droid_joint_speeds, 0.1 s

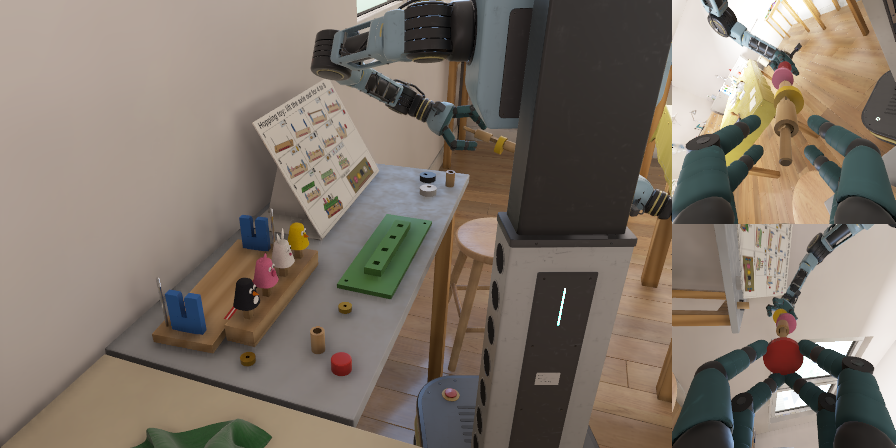R joints 29 64 -117 93 43 82 -18, 239 -182 90, 51 83 23, -17 -17 97, 28, tips 19 -23 130, 19 21 130, -19 5 130, -19 -4 131. L joints 70 48 -105 88 -21 59 103, 391 60 145, -33 -88 -35, -46 47 -75, 48, tips 19 32 131, 19 -32 131, -19 -31 131, -19 31 131. Torso joints 726. Base. Camera -1001 363 631, 88 4 -47, 3 -100 -3

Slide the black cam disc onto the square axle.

[0.00, 0.00, 0.00, 0.00, 0.00, 0.00, 0.00, 0.89, 0.000, 0.000, 0.000, 0.000, 0.000, 0.000, 0.000, 0.000, 0.000, 0.000, 0.000, 0.000, 0.05, 0.09, 0.09, -0.33, 0.01, 0.39, -0.19, 0.56, 0.000, 0.000, 0.000, 0.000, 0.000, 0.000, 0.000, 0.000, 0.000, 0.000, 0.000, 0.000, 0.000, 0.000, 0.000, 0.00]
